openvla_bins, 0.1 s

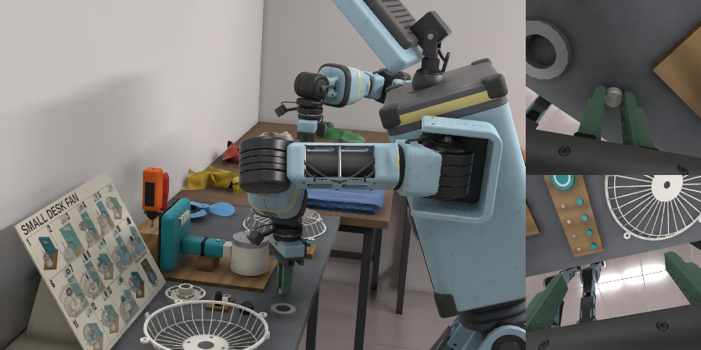R 119 -35 2090, -5 96 26, 19 -25 95, 110. L 48 258 1780, -5 96 26, -31 -26 91, 19. Base. Camera 734, 5 -96 -26

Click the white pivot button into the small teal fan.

128 128 128 128 128 128 255 122 114 130 128 128 128 20 128 128 128
